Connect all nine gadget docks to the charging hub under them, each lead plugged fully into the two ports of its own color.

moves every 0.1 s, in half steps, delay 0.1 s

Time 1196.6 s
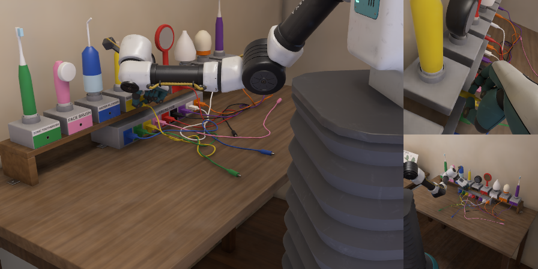C522 R460606573471594519556501583000t516535607i519554609m506545562r490543555l478542550e535565516

hold
hold
R490496503t506524483i507474478
R494496501t503511494i503487492
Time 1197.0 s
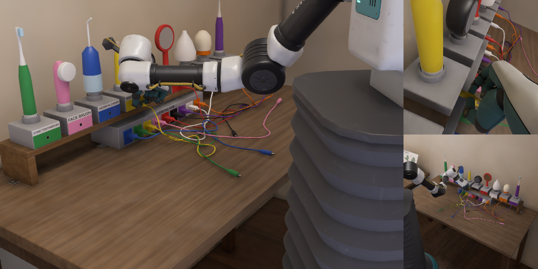C522 R460606573471594519556501583000t516535607i519554609m506545562r490543555l478542550e535565515

R496496500500500500500t500499500i500501500
R499496498t500497500i500503500
R501498497t500495500i500505500
R504500495t501492501i499510499m500499504r500498504l500498503
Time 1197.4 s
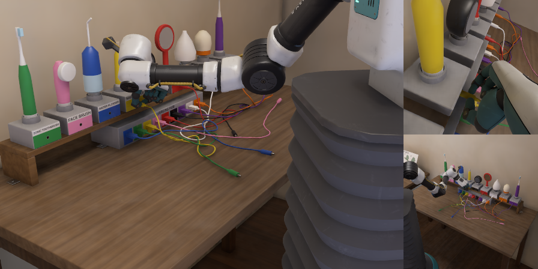C522 R459606573471594519556501583004t516532607i519557609m506545562r490543555l478542550e536565516

R509498492504500502500t501493500i499509499m500498507r500499503l500499503
R512496489507502508500t501500500i499505499m500499508r500498507l501498506
R514496485509502511500t501503499i500500499m500499507r500499504l501499503
R516498484510502513500t501506499i501494499m500500506r500498507l501498506
